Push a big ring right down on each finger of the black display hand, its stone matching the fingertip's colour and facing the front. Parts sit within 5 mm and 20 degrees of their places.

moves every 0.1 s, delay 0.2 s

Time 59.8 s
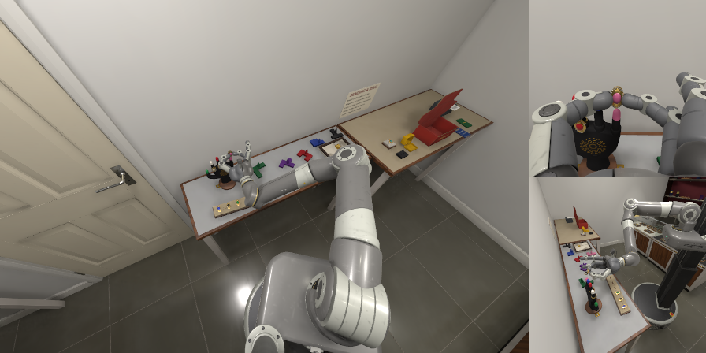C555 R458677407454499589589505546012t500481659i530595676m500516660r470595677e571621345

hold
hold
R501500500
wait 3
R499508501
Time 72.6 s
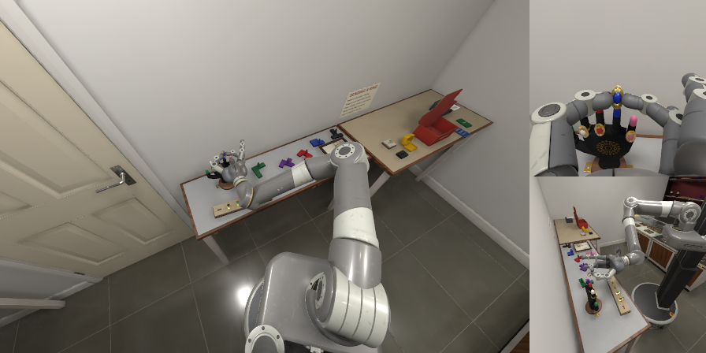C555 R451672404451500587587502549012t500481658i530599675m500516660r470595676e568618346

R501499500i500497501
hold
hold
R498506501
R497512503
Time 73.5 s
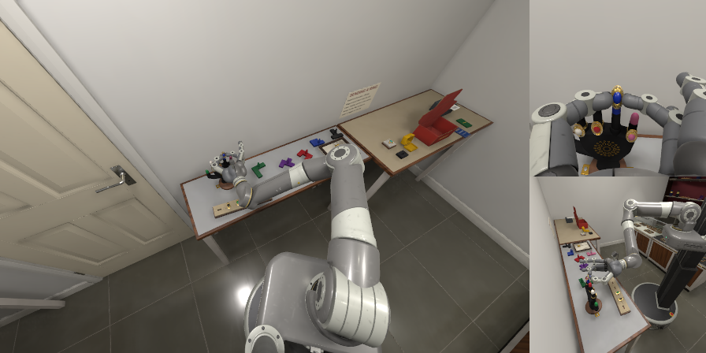C555 R450678405451500587587502549012t500481658i530595676m500516660r470595676e566623346

R500512499
R500516499500500500500
R500517500e495511500
R500515500e496508500
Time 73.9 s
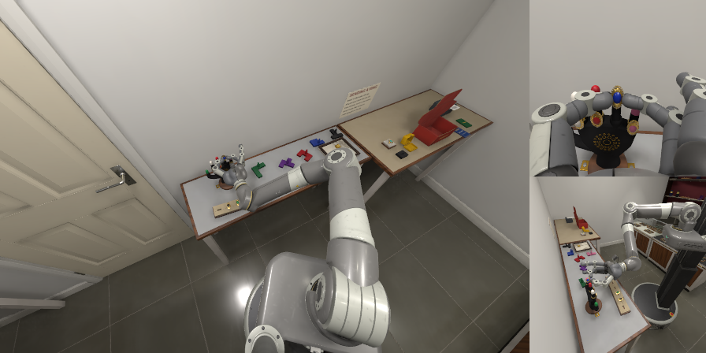C555 R450683405451499587587502549012t500481658i530595676m500516660r470595676e564627347

R499510500e498505500
Re499502500
hold
hold
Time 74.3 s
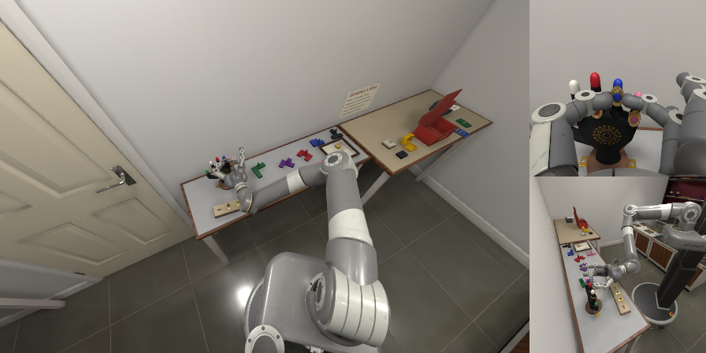C555 R450687405451499587587502549012t500481658i530595676m500516660r470595676e563630346

R500498501t500509495m500485492
R500495501t500503499m500495498
R500495500t500499500m500501500
R500494500t500498500m500502500
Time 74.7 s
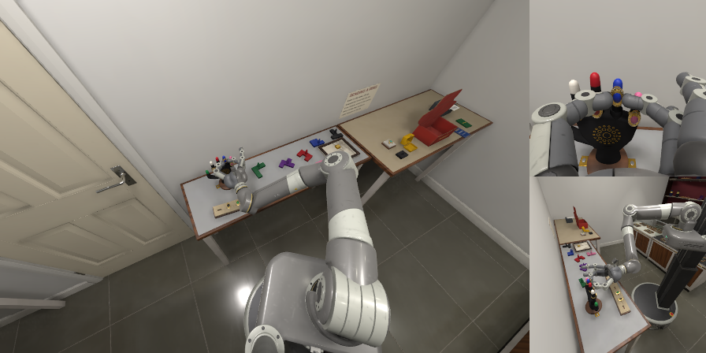C555 R450687404451500587587502549012t500481658i530595676m500516660r470595676e564629346

R500490501
R500487500i500507497m500502500r500507497
R500488500i500516491r500518490
R500491501i500517491r500520488
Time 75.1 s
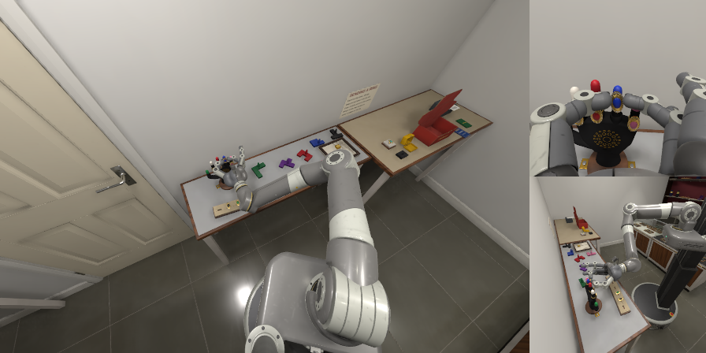C555 R450682405451500587587502549016t500479658i530598674m500518660r470599675e565626346

R500494501i500516490r500518488
Ri500514490r500513491
Ri500511491r500509493
hold
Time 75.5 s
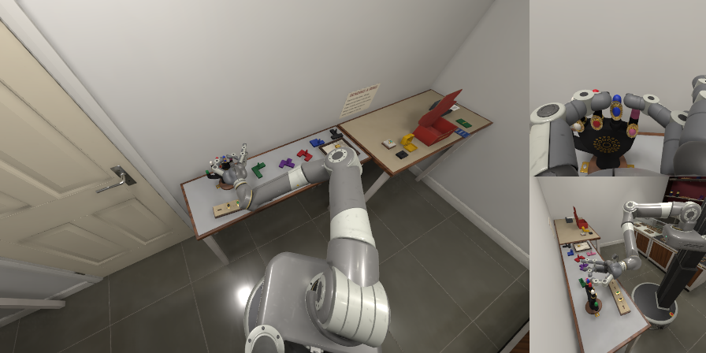C555 R450680405451500587587502549016t500479658i530619662m500519660r470621660e565624346

R499500501t500505500i500504496m500495500r500503497
R499501502
R498502502t500505500m500495500r500501499
R499502502t500501499i500500501m500497498
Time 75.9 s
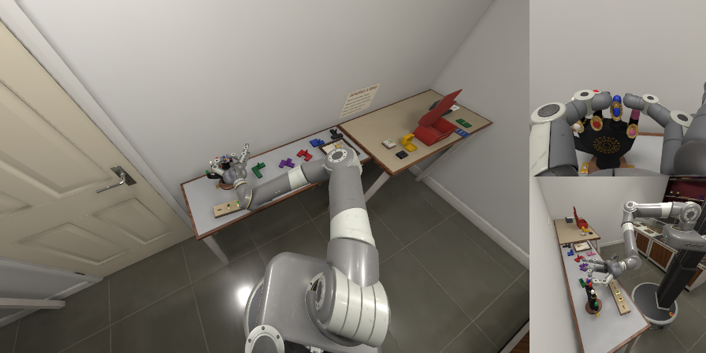C555 R450680405451500587587502549009t500483658i530624657m500515660r470624657e565625346

R500503501t500504497i500497503m500492495r500495505
R500505500t500500499i500500501m500498499r500500501
R500507500t500501499i500497503m500497499r500497503
R500510501i500494505r500497502e495503501
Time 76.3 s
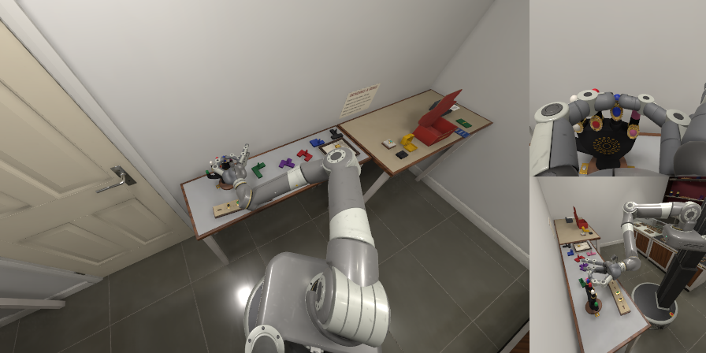C555 R449681406451500587587502549002t500485657i530623658m500510658r470623659e564626347

R499513501r500495504
R499513501i500495504r500496504
R499513501i500494505r500492506
R500514500i500494505r500494504
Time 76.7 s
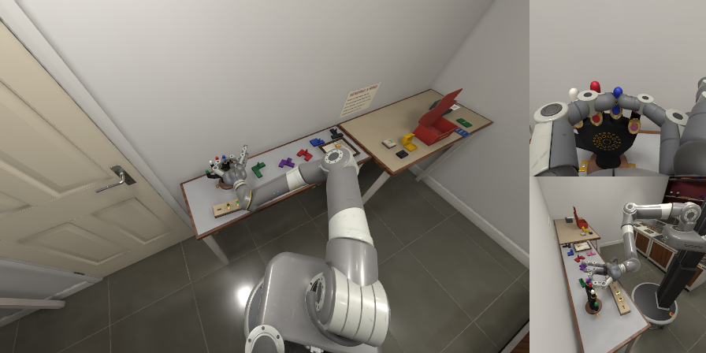C555 R449684406451499587587502549003t500484657i530617663m500510658r470619662e563627347

R501514499i500496503r500498501
R501512499i500501499
R500511500
hold
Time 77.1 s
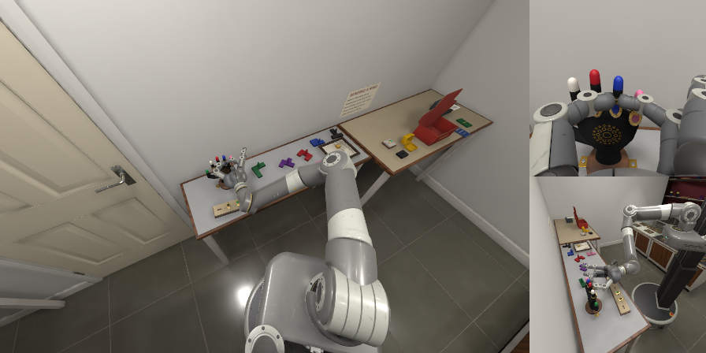C555 R449689405451499587587502549003t500484657i530611668m500510658r470609670e562630347

hold
R501502498t500501500i500502499m500499500r500503498
R503497494t500500499i500501500m500499500r500501500
R506491486t500498500m500502500
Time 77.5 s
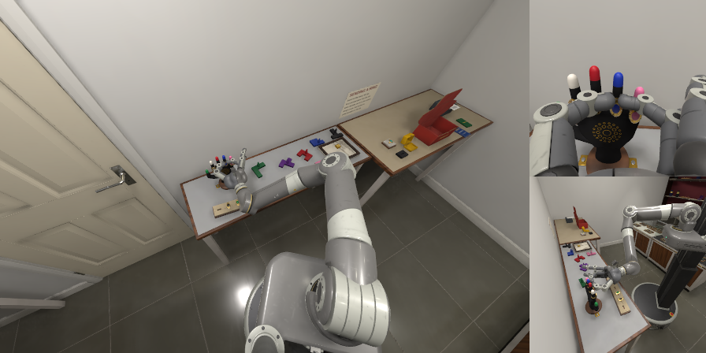C555 R450689405451500587587502549003t500484657i530611668m500510658r470609670e563630347

R510487478499500500500t500497499m500503499
R513489473494501498500t500495500i500503498m500507500r500504497
R512494472488501495500i500508494m500507501r500510493
R510498474485501493500t500497501i500510492r500512491
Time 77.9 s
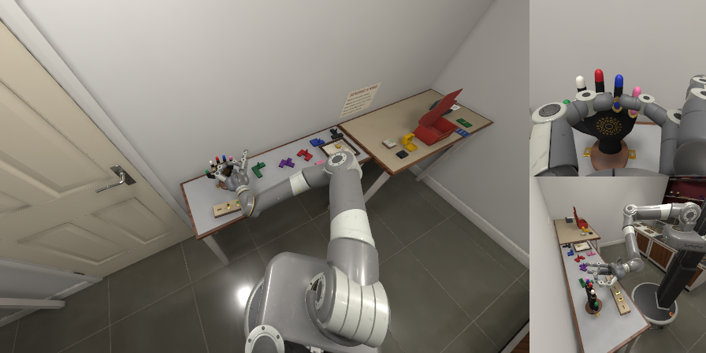C555 R454685396452504588588503548009t500481657i530612668m500514658r470610669e569627346

R509500478484501493500i500506495m500503501r500510492
R507503482484501493500i500505495r500506494e504468499
R506505484483501492500i500505496r500504496
R505506483483501492500r500504496
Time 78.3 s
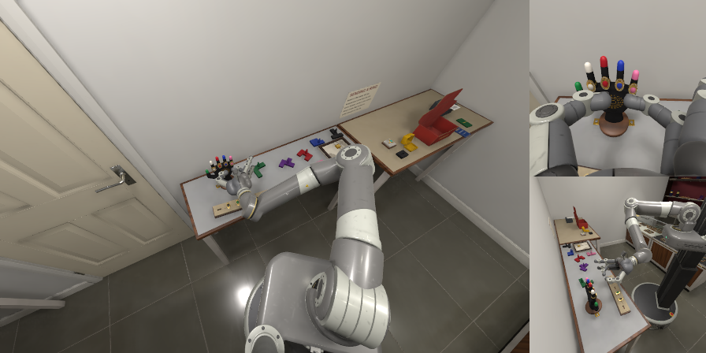C555 R458686386455529584589505546017t500478658i530619662m500519659r470621660e573616344

R505507484483501493500i500504497
R505508485483501493500i500505496
R505510486483501492500i500503497
R504510486483500492500
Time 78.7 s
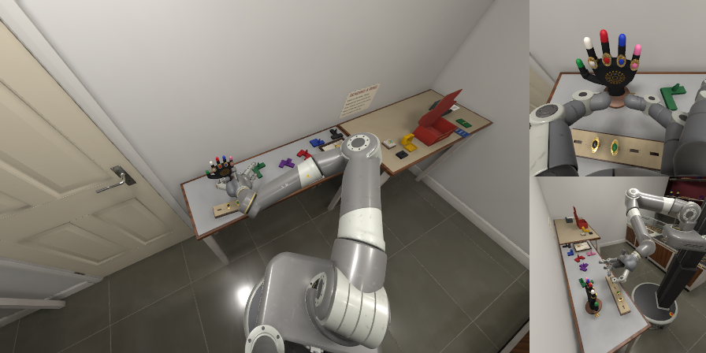C555 R460690379460554574590506543018t500478658i530623659m500519660r470620661e572604343

R504511487483500492500i500502498
R504512489483501492500
R503513490483501493500i500504496e489482497
R503515491483501493500e489487498
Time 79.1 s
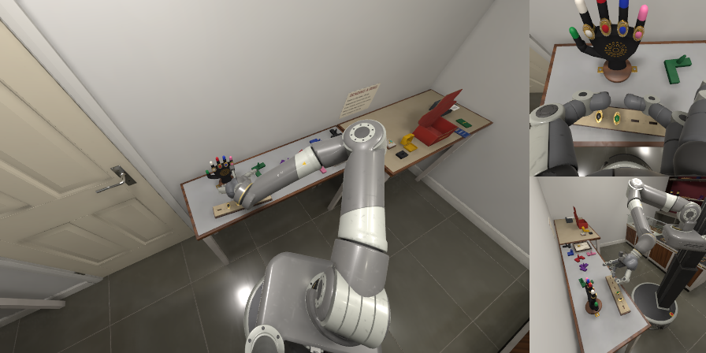C555 R462696373469575558591506541018t500478658i530622659m500519660r470620661e567592342

R503515492483501492500e486490500
R502516492483501492500i500504496
R501517493483501492500i500503497
R501519495483501493500
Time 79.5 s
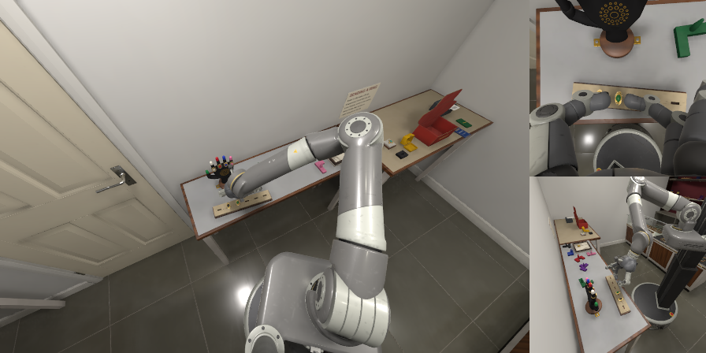C555 R464703369479590538593506537018t500478658i530622659m500519660r470620661e562588342

R501521496484501493500
R501526496487500494500
R500530496490500496500e492526508
R501526498e495523506
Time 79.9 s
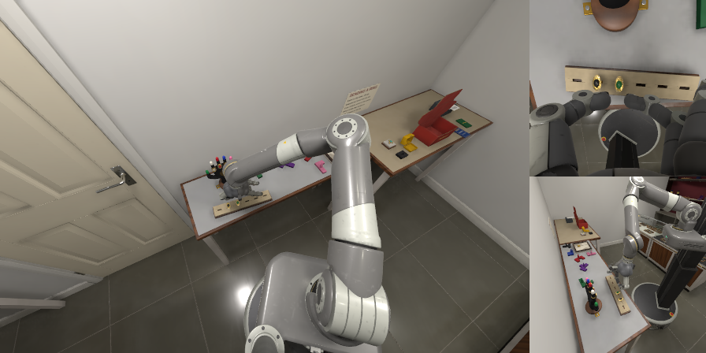C555 R464713366488598516593505535018t500478658i530621660m500519660r470620661e556593344

R501517500e496516504
R501508500500500500500i500503497e498508502
hold
R500500500
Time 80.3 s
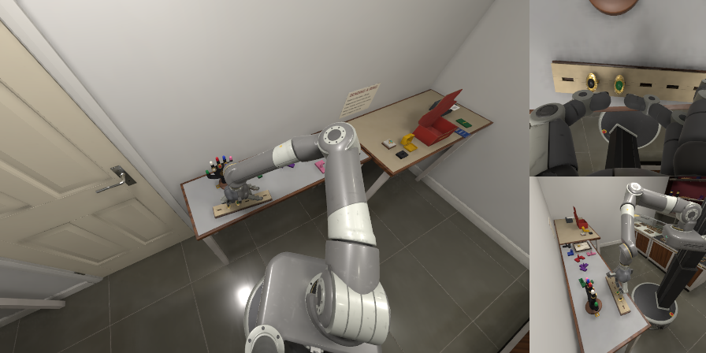C555 R464722366490599511594505535018t500478658i530621661m500519660r470620661e554600346

Ri500503497
R500500500
R500505502
R499511505i500503497
R499515505
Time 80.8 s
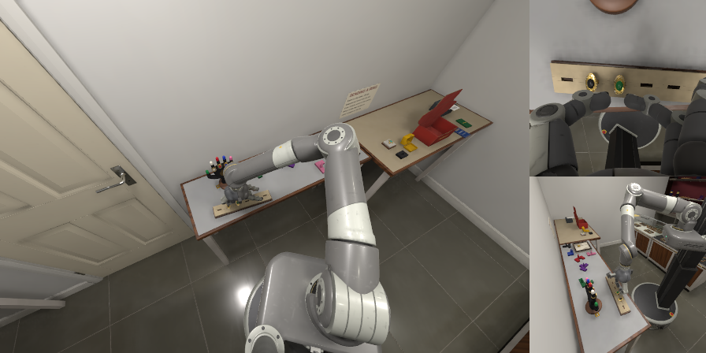C555 R464723366490599512594505535018t500478658i530619662m500519660r470620661e554601347

R499517503i500503497
R499513502i500503497
R500509501i500503497
R501505500500501499500i500504496
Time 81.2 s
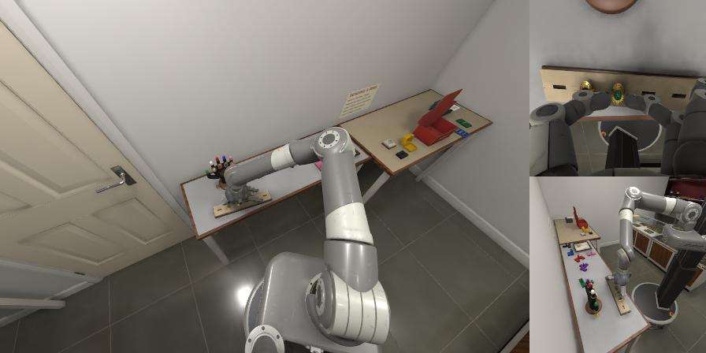C555 R464729368490599511594506535018t500478658i530616664m500519660r470620661e552606347

hold
R500499500500500500500i500506495
hold
hold
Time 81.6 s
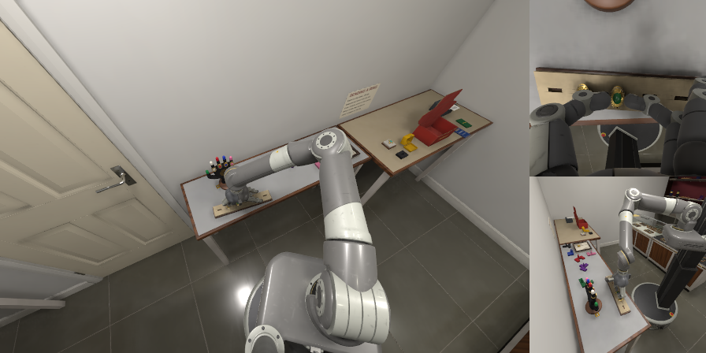C555 R464730368491599511594505534018t500478658i530616664m500519660r470620661e551606348

Rt500504500i500508493m500496500
Rt500505500i500507494
Rt500505500m500496500
Rt500499500m500500501
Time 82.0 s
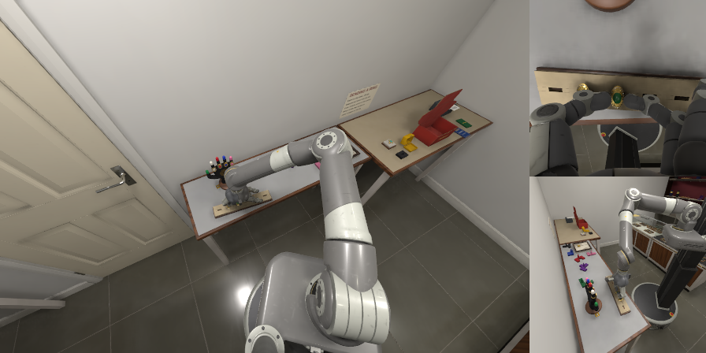C555 R464730368491599511594505534013t500480658i530622660m500517660r470620661e552606348

Rt500503497i500499500m500493496r500503498
Rt500507495i500495504m500486492r500499501
Rt500511493i500493506m500482489r500495504
Ri500492506r500492507
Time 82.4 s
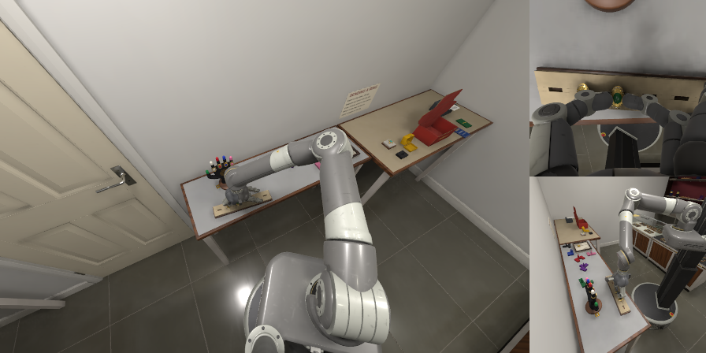C555 R464730368491599511594505534012t500481658i530622659m500516660r470621660e551606348

Rt500512493i500492506m500481490r500492506
Ri500492506r500492506
Ri500492505
R499496499i500492505r500495504
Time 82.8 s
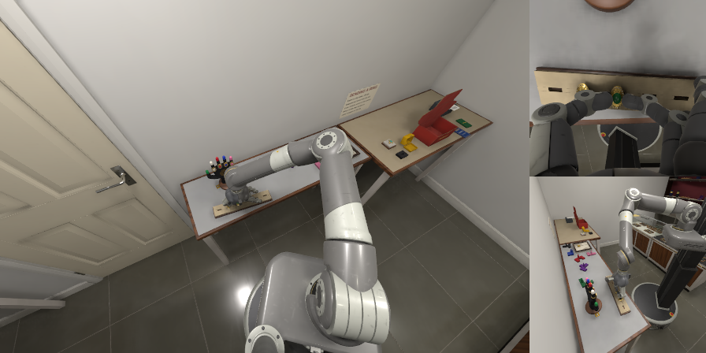C555 R464730368491599511594505534012t500481658i530613667m500516660r470613666e551606348

R499490499i500492505e505496499
R499483500501500501500i500492505e507491498
R500477500502500501500
R497471501506500502500
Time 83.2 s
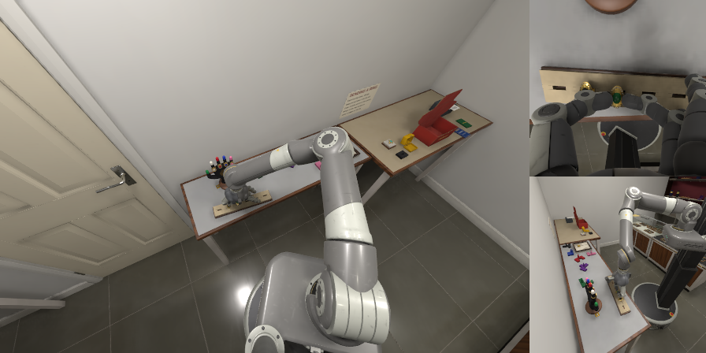C555 R464724367491599512594505534012t500481658i530601674m500516660r470608670e552604347

R494470501512500504500r500499501
R494474500515500505500e501475493
R495479500516500505500e501483495
R493481501517500505500e497486496
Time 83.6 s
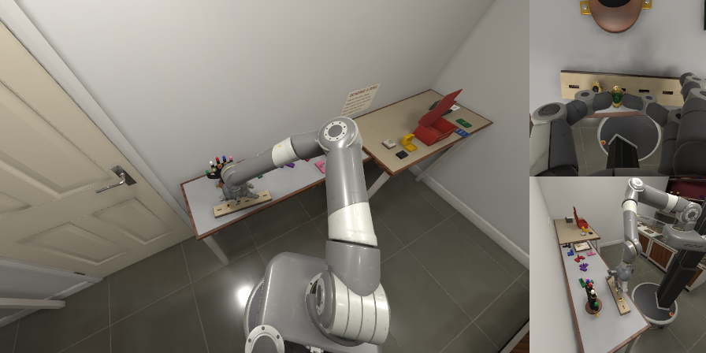C555 R462713368486595527594504535012t500481658i530599675m500516660r470608670e553592345

R492482502518500505500e495491498
R491483502518500505500
R490484502517500506500
R489485503517500506500
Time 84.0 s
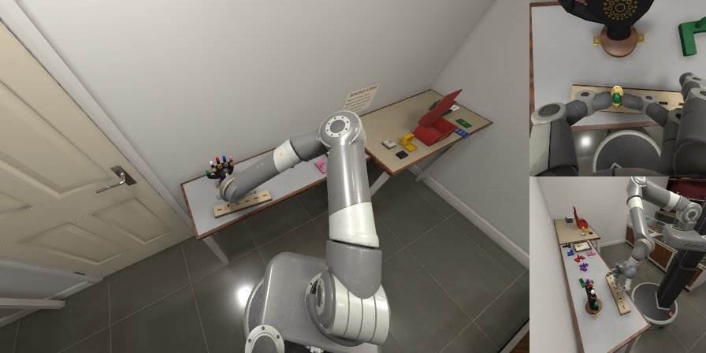C555 R458704370478581554593502536012t500481658i530599675m500516660r470606672e551588343

R489485504517501506500
R488486504518501506500
R487487504518500505500e483517505
R486488505518500505500e481520505
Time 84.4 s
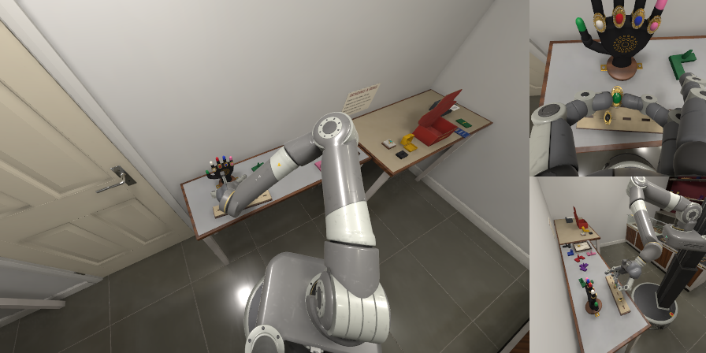C555 R453698372472565570593501536012t500481658i530599675m500516660r470606672e546591345

R486488505517501505500e481522505
R486489505517501505500e479524504
R485491507518500506500e480526504
R485492508518500506500
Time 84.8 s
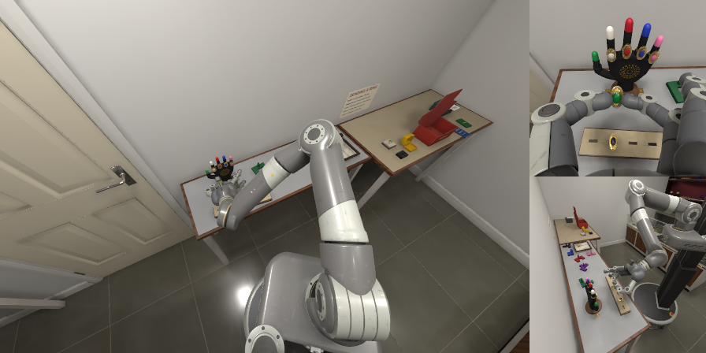C555 R446691374469543585594499535012t500481658i530599675m500516660r470606672e538599346

R484492508518500505500
R483493509518500505500
R481494510517500505500
R478496514514501505500
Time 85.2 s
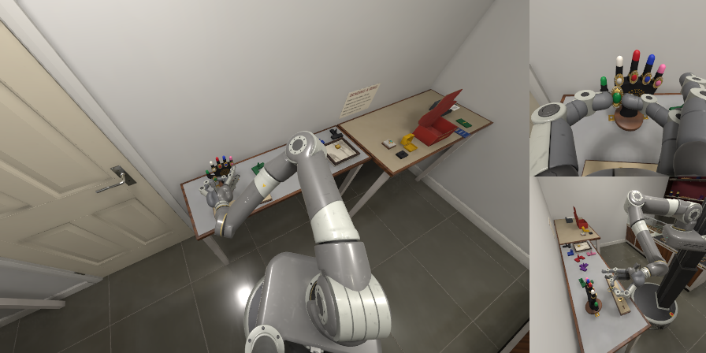C555 R439687378466516593594497535012t500481658i530599675m500516660r470606672e530612347

R477498517510501504500
R482501515505500502500
R489504511
R496503507
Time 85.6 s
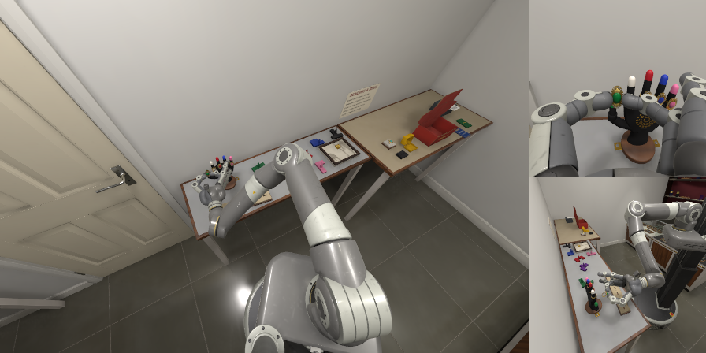C555 R430686384466500594594497534012t500481658i530599675m500516660r470606672e522620346

R499501502
hold
hold
Rt500513492i500506496m500482490r500504497
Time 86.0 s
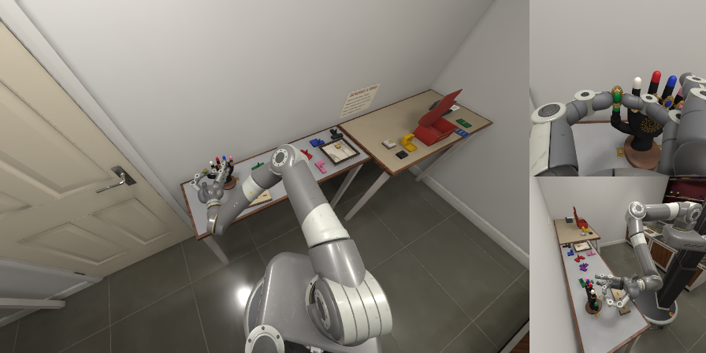C555 R428687386466500594594497534012t500481658i530599675m500516660r470606672e520620346

Ri500511493
Ri500511493r500504497
Ri500511493
Ri500511492
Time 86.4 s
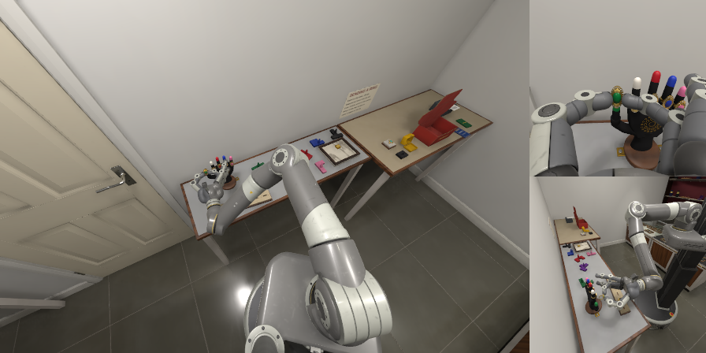C555 R428687386466500594594497534012t500481658i530609669m500516660r470606672e520620346

Ri500510492
Ri500510492
Ri500508494
hold
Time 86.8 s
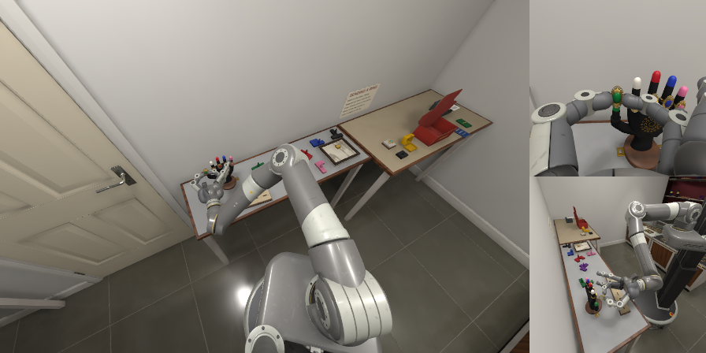C555 R428687386466500594594497534012t500481658i530621660m500516660r470606672e520620346

hold
R498503505
R496506511
R495511514501499499500
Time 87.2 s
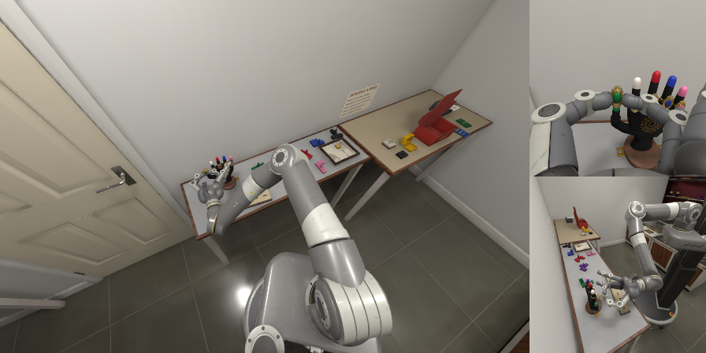C555 R428687387466500594594497534012t500481658i530624658m500516660r470606672e520620346

R496515514
R498515508500500500500
R499513503i500504496r500505497
R501512501
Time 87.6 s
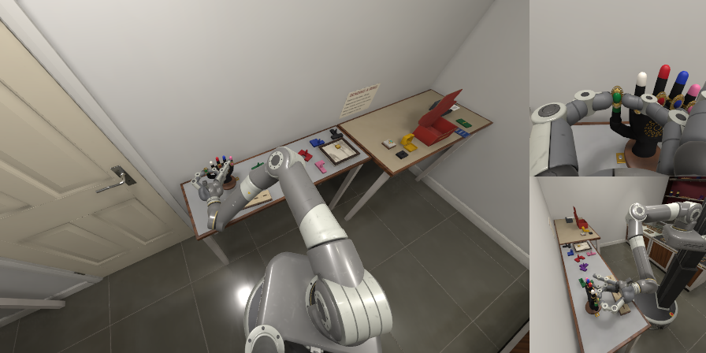C555 R426694392466499594594496534012t500481658i530624658m500516660r470606671e517623345

R501511500e495505498
R501512499i500504496r500504497
R500512500r500504497
R500509501r500504497
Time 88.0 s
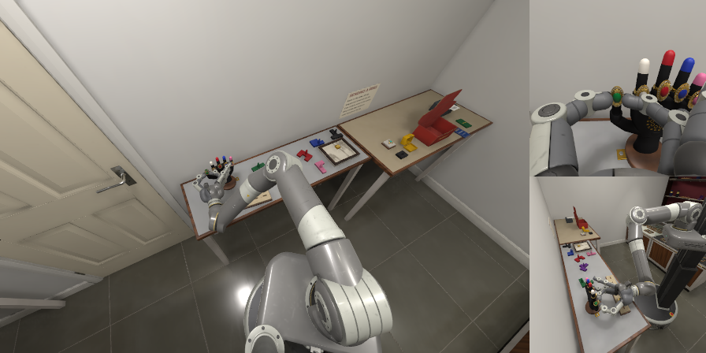C555 R426698393466499594594496534012t500481658i530625657m500516660r470609669e515627344

hold
hold
hold
R500498501t500507496i500502499m500490495r500502498
R500495501t500500501i500501500m500499500r500501500
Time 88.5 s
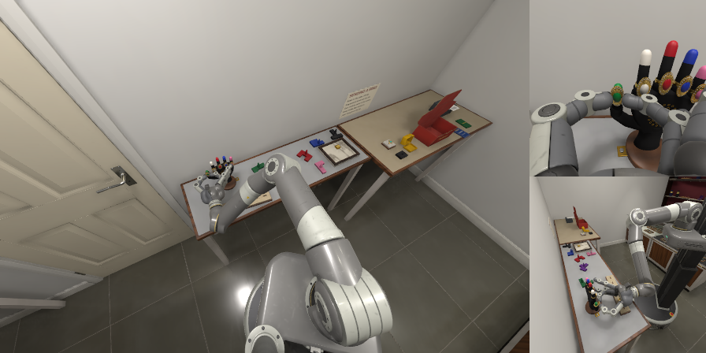C555 R426700393465499594594496535012t500481658i530626656m500516660r470610669e515628344

R500494501t500498500m500501500
R500494500t500497500m500503500r500501499
R500491500i500501499
R500487499t500499499i500501499r500507495
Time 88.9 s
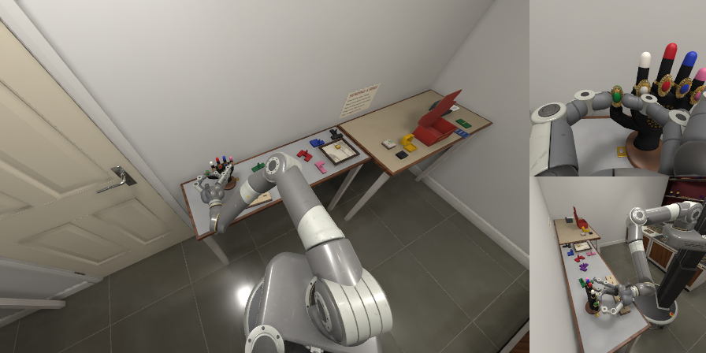C555 R427699393465499594594496534013t500480659i530625657m500516660r470609669e516627344

R499486500t500501499r500511492
R499490501i500500499r500511492
R500495501r500508494
Ri500502498r500505496
